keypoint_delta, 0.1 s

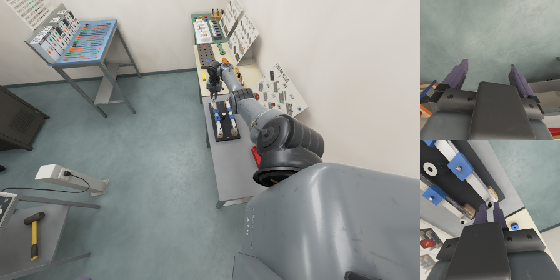R 29 711 762, 0 100 0, -95 0 31, 18. L -469 704 -243, 0 100 0, 22 0 98, 94. Base. Head -77 60. Camera 1673, 0 87 50, 100 0 0

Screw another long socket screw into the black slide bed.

R500510500500501500500501500 L500500500 E500500
